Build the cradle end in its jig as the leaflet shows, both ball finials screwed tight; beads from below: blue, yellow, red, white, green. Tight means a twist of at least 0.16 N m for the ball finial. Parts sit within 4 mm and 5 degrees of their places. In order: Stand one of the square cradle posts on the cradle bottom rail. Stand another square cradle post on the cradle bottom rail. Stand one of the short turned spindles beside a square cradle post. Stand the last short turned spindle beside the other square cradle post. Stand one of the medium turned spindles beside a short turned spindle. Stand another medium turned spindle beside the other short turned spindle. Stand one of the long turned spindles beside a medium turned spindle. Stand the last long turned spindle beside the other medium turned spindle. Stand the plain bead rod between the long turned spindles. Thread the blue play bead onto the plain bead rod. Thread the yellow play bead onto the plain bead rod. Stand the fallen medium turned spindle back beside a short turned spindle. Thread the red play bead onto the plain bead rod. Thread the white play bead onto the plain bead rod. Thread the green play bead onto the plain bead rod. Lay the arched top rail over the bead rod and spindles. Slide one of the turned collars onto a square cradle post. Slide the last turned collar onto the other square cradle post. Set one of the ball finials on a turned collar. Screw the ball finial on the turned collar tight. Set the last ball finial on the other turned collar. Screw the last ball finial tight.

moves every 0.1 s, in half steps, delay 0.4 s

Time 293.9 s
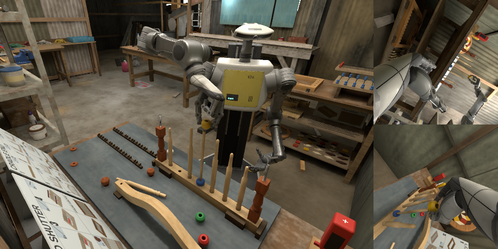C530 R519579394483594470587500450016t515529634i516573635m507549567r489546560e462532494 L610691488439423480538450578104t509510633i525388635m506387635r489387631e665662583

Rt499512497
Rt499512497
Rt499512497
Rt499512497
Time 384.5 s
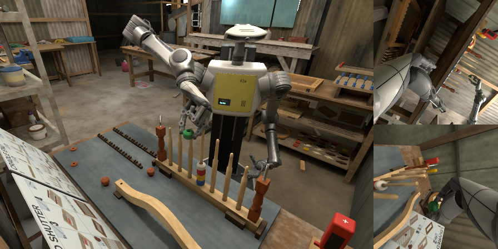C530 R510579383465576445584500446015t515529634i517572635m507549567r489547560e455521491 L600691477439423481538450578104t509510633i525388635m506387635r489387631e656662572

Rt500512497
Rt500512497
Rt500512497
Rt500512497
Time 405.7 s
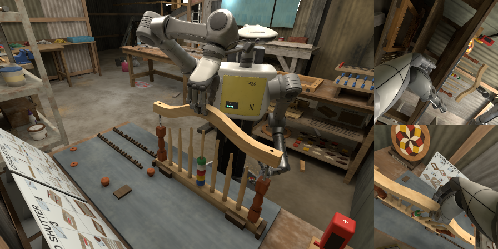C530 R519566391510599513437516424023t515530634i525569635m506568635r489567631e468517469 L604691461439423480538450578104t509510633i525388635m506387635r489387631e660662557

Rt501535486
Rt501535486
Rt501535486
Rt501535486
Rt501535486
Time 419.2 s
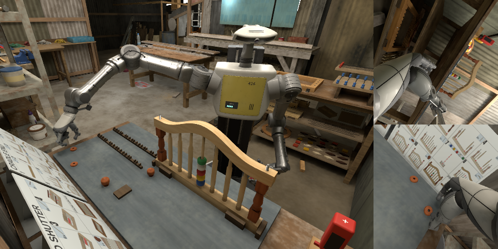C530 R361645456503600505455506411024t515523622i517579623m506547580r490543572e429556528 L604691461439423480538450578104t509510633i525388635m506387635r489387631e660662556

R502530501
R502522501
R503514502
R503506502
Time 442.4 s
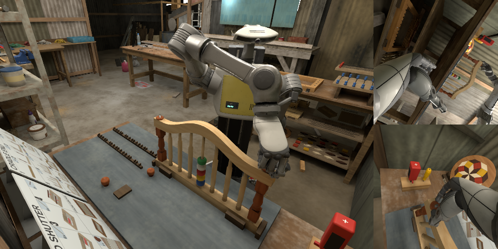C530 R560594356502599516506516401015t516530622i518574624m507548571r490545564e502526443 L604691461439423480538450578104t509510633i525388635m506387635r489387631e660662557

R499496502m500500504r500500504
R499490502m500500503
R498480503i500499500e506490506
R495466504
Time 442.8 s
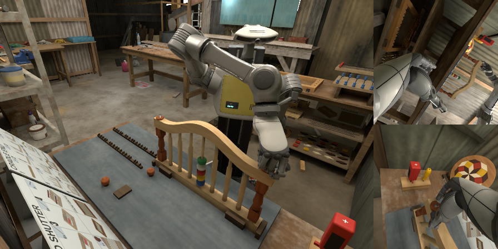C530 R560594356502599516506516401024t515523622i517580623m507547576r490544568e502526443 L604691461439423480538450578104t509510633i525388635m506387635r489387631e660662557

R483458508497500501500
R457464516
R431472523
R411482529497500501500e431486539
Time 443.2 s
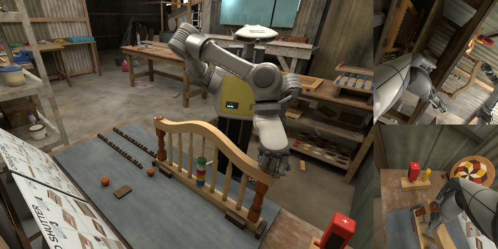C530 R560591356502599516506516401025t515523622i517580624m507547580r490544571e502524444 L604691461439423480538450578104t509510633i525388635m506387635r489387631e660662557

R399486533e424486547
R395488536497500501500e419492551
R395488536497500501500e420498552
R396488534497500501500e427502553
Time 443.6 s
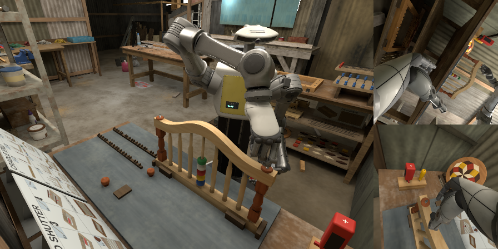C530 R549584360502599515506514401025t515523622i517579624m507547580r490544571e491520451 L604691461439423480538450578104t509510633i525388635m506387635r489387631e660662557

R394488533497500501500e430506555
R396488534497500501500e433510555
R396486534497500501500e437512555
R396488534e442514555
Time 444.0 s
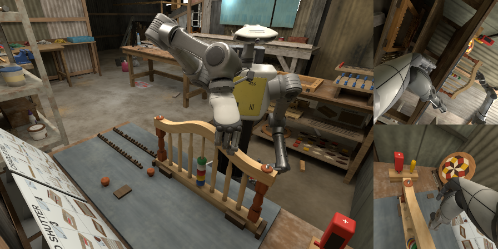C530 R526582367501599512506511401025t515522622i517579624m507547580r490544571e473519463 L604691461439423480538450578104t509510633i525388635m506387635r489387631e660662557

R398488535497500501500e446518556
R399488533e451520556
R397488532497500501500e454520554
R397488532496500502500e458520552
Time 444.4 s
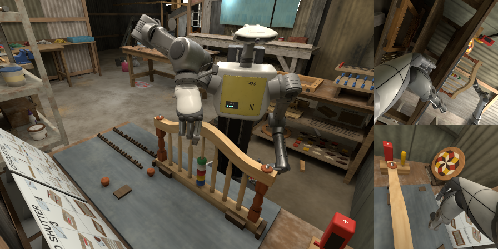C530 R503579374502600509506509401025t515522622i517579624m507547580r490544571e459521476 L604691461439423480538450578104t509510633i525388635m506387635r489387631e660662556

R398488535e464522550
R398488535499500502500e468524548
R399486533497500501500e471522546
R399486533497500501500e475520543
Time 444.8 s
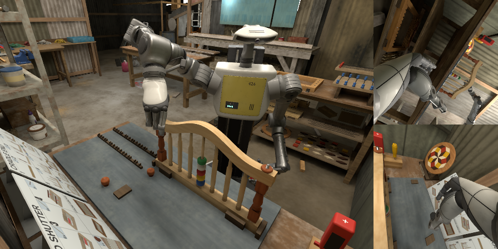C530 R480577381502600506506506400025t515522622i517579624m507547580r490544571e448526489 L604691461439423480538450578104t509510633i525388635m506387635r489387631e660662556

R399488533496500502500e478520538
R400488532e482520533
R402486533497500501500e486518526
R404488532497500501500e488514523
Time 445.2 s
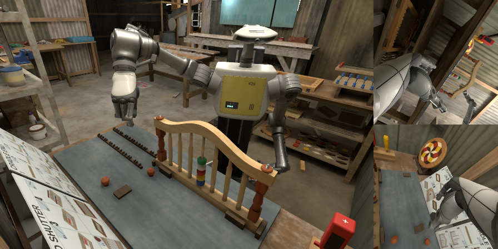C530 R457575388501600504506504400025t515522622i517579624m507547580r490544571e441531500 L604691461439423480538450578104t509510633i525388635m506387635r489387631e660662557

R416488528
R442490521499500502500
R468494513
R489496507
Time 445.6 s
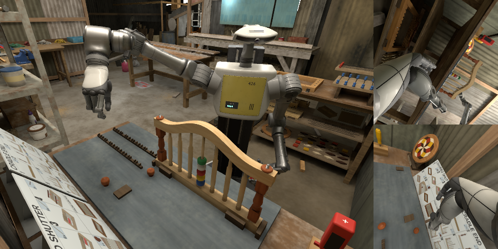C530 R434573395501600501507501400025t515522622i517579624m507547580r490544571e438535506 L604691461439423480538450578104t509510633i525388635m506387635r489387631e660662557

hold
R504498500499500502500
hold
hold
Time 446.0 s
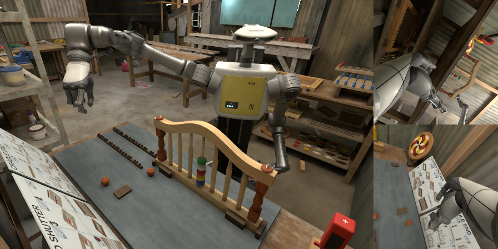C530 R422572399501600500507500400025t515522622i517579624m507547580r490544571e437536508 L604691461439423480538450578104t509510633i525388635m506387635r489387631e660662556

hold
hold
R506496501
hold
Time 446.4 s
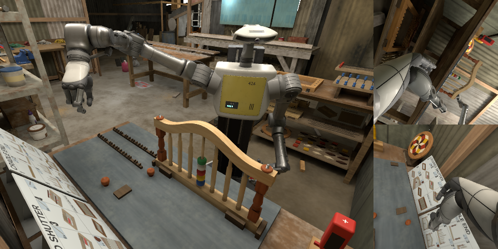C530 R422572399500600500507500400025t515522622i517579624m507547580r490544571e437536508 L604691461439423480538450578104t509510633i525388635m506387635r489387631e660662556

R504496500
hold
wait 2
Rt500499501i500502502m500500502
Rt498493506i501510508m499501514
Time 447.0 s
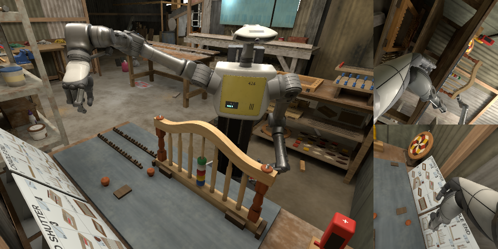C530 R423572398500600500507500400025t515522622i517579624m507547580r490544571e437536508 L604691461439423480538450578104t509510633i525388635m506387635r489387631e660662556

Rt496482511i504522512m498517539
Rt495475509i504527508m499542549
Rt496476504i507520502m501554536
Ri506509499m502541516
Rm502525502
Rm501513500
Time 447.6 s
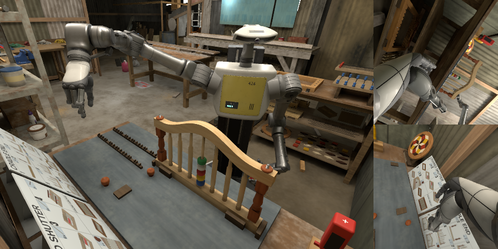C530 R423572398500600500507500400062t511505633i520603636m505564621r490544571e437536508 L604691461439423480538450578104t509510633i525388635m506387635r489387631e660662556

Rt500499500i500501500
Rt500501500i500499500m500500499
R503504502t501506501i500494501m500495500
R503518502t501509501i500491501m500491500
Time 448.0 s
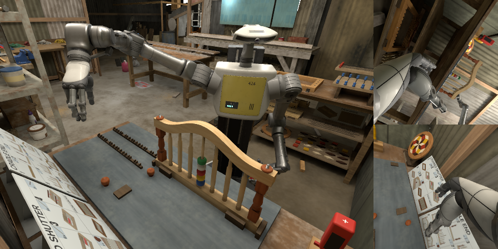C530 R423572398500600500507500400104t509491633i526612635m507609636r490544571e437536508 L604691461439423480538450578104t509510633i525388635m506387635r489387631e660662556

R501540503t502510500i500490500m500490500
R501566503i500490500m500489500
R503584502i500490499m500490500
R503594502t500502499i500490500m500489500e493518507
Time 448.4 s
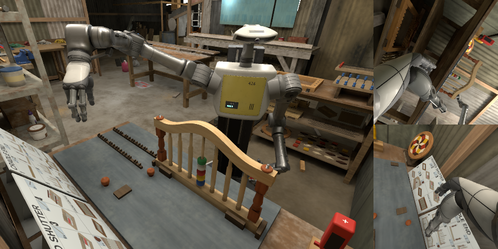C530 R423573399500600500507500400095t509495634i526606636m507606635r490544571e436537508 L604691461439423480538450578104t509510633i525388635m506387635r489387631e660662556

R503596502t501505500i500490500m500489500e493516503
R503594502t501509500i500490500m500489500e493520500
R502596504t502510500i500490500m500495500e493520496
R501598503t502511500i500495500m500495500
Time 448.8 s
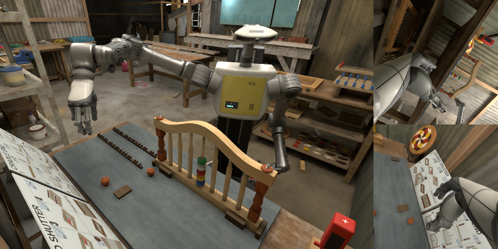C530 R423591399500600500507500400074t511502634i525592635m507592635r490544571e434541510 L604691461439423480538450578104t509510633i525388635m506387635r489387631e660662556

R502596501t502511500i500496500m500496500
R503596502t500501500m500498500
R502590504t500503500i500496500m500496500r500500498
R501580503t500501500i500499500m500499500r500500501e498516477
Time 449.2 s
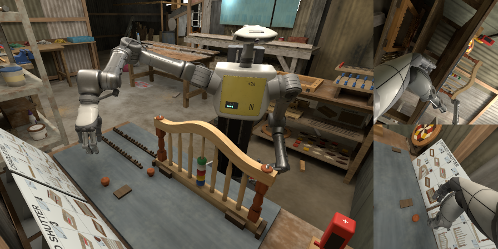C530 R423613399500600500507500400052t513514634i525581636m507583635r490544571e433546509 L604691461439423480538450578104t509510633i525388635m506387635r489387631e661662557

R503560502t501505500i500501500
R503538502499502502500t500503500i500500499m500499500r500500501
R502520504t500505499i500498499m500498499r500500497
R502504501t500501500i500501500m500501500r500499500
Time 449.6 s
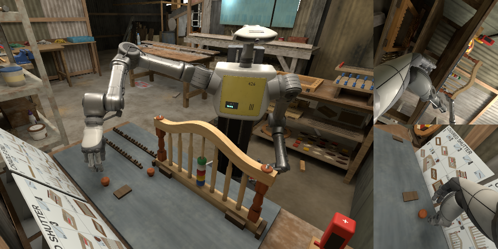C530 R423634399500600500507500400043t513519634i525577635m507578635r490544570e432550504 L604691461439423480538450578104t509510633i525388635m506387635r489387631e660662557

hold
Rr500500502
hold
hold
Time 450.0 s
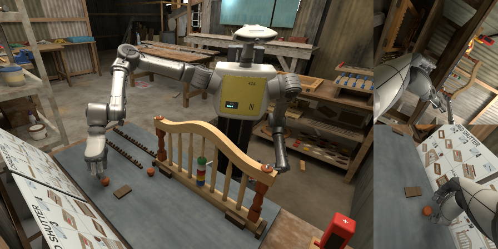C530 R423640399500600500506500400038t514523633i525577635m507577635r490544570e432552503 L604691461439423480538450578104t509510633i525388635m506387635r489387631e660662556

R502502501
R502510501
R503522499
R503530499498498499500
R502532501
R502530501500500500500
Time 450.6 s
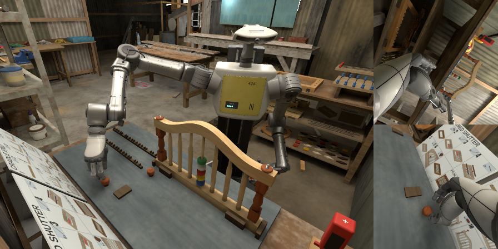C530 R423640399500600500506500400041t514522634i525579635m507579635r490543572e432552502 L604691461439423480538450578104t509510633i525388635m506387635r489387631e660662556

R502522501
R502514501
R502506501
hold
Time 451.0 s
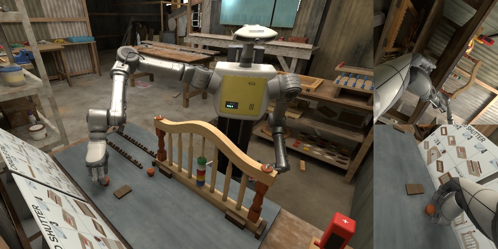C530 R423647399500600500507500400041t514522634i525579635m507579635r490543572e432555499 L604691461439423480538450578104t509510633i525388635m506387635r489387631e660662556

hold
Rt500501500i500499500m500498500
Rt501505500i500496500m500495500
Rm500495500
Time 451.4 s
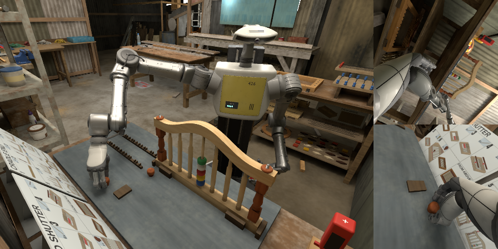C530 R423651398500600500506500400041t514522634i525579635m507579635r490543572e432556498 L604691461439423480538450578104t509510633i525388635m506387635r489387631e660662556

Ri500496500m500495500
Rt500503500i500496500m500495500
Rt500503500i500496500m500495500
Rt501503500i500496500m500495500
Rt500499500i500496500m500500499
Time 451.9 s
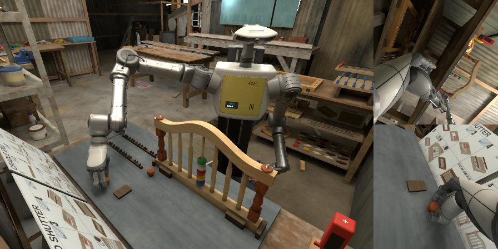C530 R423651398500600500506500400031t515527634i525575635m507574635r490543572e432556498 L604691461439423480538450578104t509510633i525388635m506387635r489387631e660662556

Rt500501500i500501500m500499499
Rt501506499i500499500m500497499r500500499
Rt501512498i499497499m500494499r500500497
Rt501512497i499495498m499494498
Rt501512497i499494498m499493497r500500497
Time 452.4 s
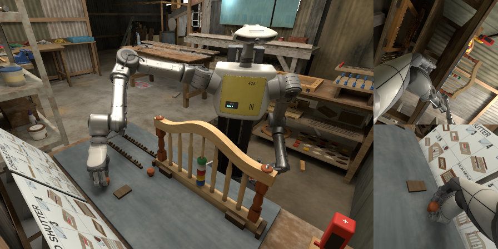C530 R423650398500600500506500400028t515526634i526571635m507571635r490543572e432556498 L604691461439423480538450578104t509510633i525388635m506387635r489387631e660662556

R502492501t501512498r500500497
R503482502t501511497m500493498r500500497e503488502
R505468503t501512497r500500497
R510454506500496500500t501512497r500500497
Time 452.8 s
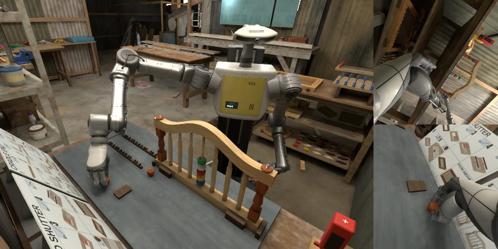C530 R423651398500600500506500400025t515529634i525571635m507570635r490544569e432556498 L604691461439423480538450578104t509510633i525388635m506387635r489387631e660662556

R525440513500488500500t501512497r500501497
R541432521500482500500t500512497r500501497
R557422529500476500500t500512497
R568416535500472500500t500513497m500492497r499501498
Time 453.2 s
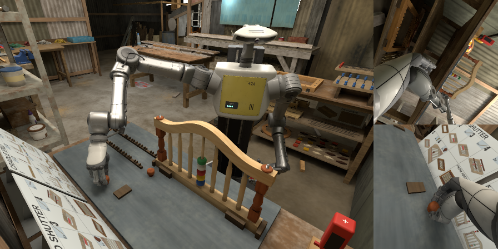C530 R423646399500600500507500400025t515529634i525571635m507569635r490544565e432553501 L604691461439423480538450578104t509510633i525388635m506387635r489387631e660662556

R569414536500470500500t500513497
R570414535503468499500t500513497r500502499
R570414535503468499500t500513497e505480529
R572414536501470498500t500513497
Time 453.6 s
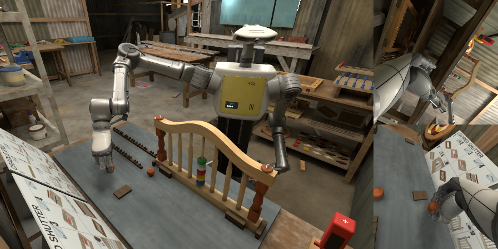C530 R433631403500600499522499402025t515529634i525571635m507569635r490545562e431550512 L604691461439423480538450578104t509510633i525388635m506387635r489387631e660662556

R572414536501470498500t500513497
R570416535501468498500t500513497
R570414535503468499500t500513497
R572416536503470499500t500513497
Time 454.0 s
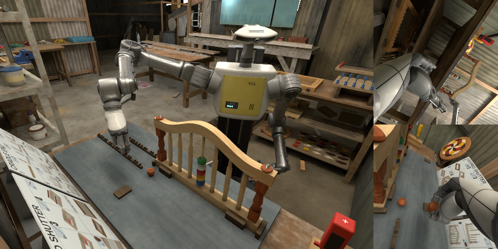C530 R447612411499600499543499410025t515529634i525571635m507569635r489547560e432546520 L604691461439423480538450578104t509510633i525388635m506387635r489387631e660662556

R570420535501472498500t500513497
R564432533501474498500t500513497
R552454526503482499500t500513497
R542476519503490499500t500513497
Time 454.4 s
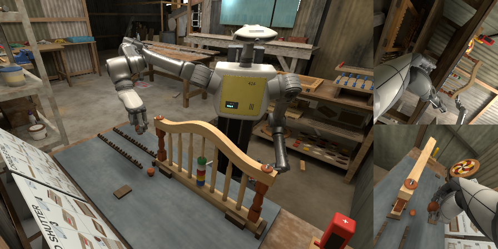C530 R462594418499600499563500422025t515529634i525571635m507569635r489547560e433544523 L604691461439423480538450578104t509510633i525388635m506387635r489387631e660662556

R529492514t500513497
R519500512t500513497
Rt500513497
R505498503t500513497
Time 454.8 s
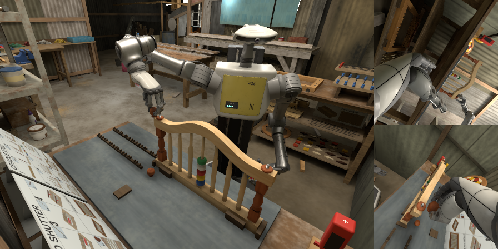C530 R475582424500600499574500433025t515529634i525571635m507569635r489547560e434542523 L604691461439423480538450578104t509510633i525388635m506387635r489387631e660662556

Rt499513497
Rt499513497
Rt499513497
Rt499513497
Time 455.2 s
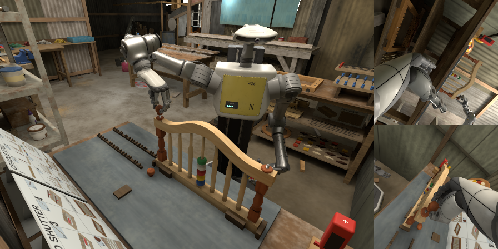C530 R478582426500600500575500434025t515529634i525571635m507569635r489547560e434542523 L604691461439423480538450578104t509510633i525388635m506387635r489387631e660662556

Rt499513497i500495499
Rt499513497
Rt499513497
R502498504499500502500t499513497
R502500508498500503500t499513497
R501502513497500505500t499513497
R501502513t499513497
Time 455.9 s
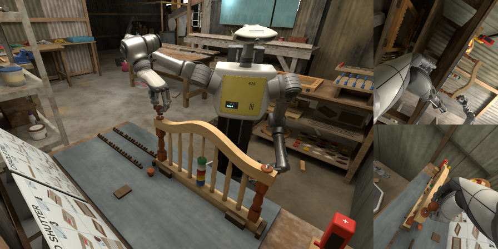C530 R478582426500600500575500434025t515529634i526570635m507569635r489547560e434542523 L604691461439423480538450578104t509510633i525388635m506387635r489387631e660662556

R504504509498500503500t499513497
R504506505t499513497
R502508504t499513497
R502508504t499513497
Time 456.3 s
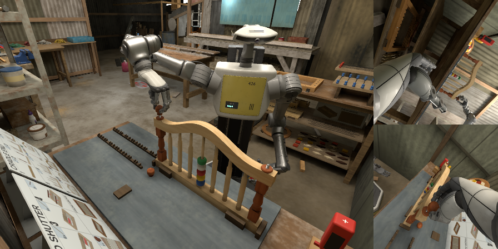C530 R477583428498600498575501434025t515529634i526570635m507569635r489547560e433543526 L604691461439423480538450578104t509510633i525388635m506387635r489387631e660662556

R502508501t499513497
R502506501t499513497
Rt499513497
R502498501t499513497
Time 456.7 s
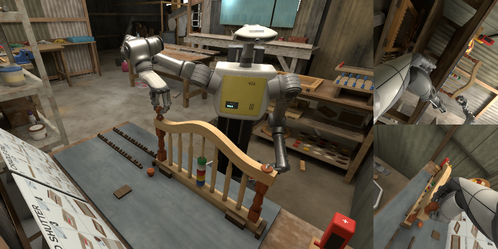C530 R478585428497600498575501434025t515529634i526570635m507569635r489547560e433543526 L604691461439423480538450578104t509510633i525388635m506387635r489387631e660662556

Rt499513497
Rt499513497
Rt499513497
Rt499513497
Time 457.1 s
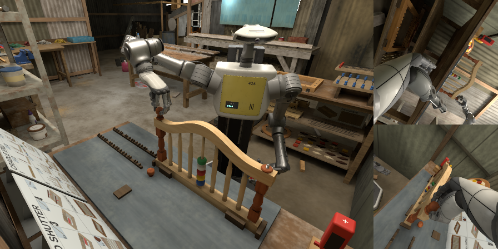C530 R477585428497600498575501434025t515529634i526570635m507569635r489547560e433544526 L604691461439423480538450578104t509510633i525388635m506387635r489387631e660662556

Rt499513497
R503498502500504500500t499513497
R503498502500510500500t499513497
R503498502500522500500t499513497
R502498501500538500500t499513497
R503498502499548502500t499513497
R503498502499550502500t499513497
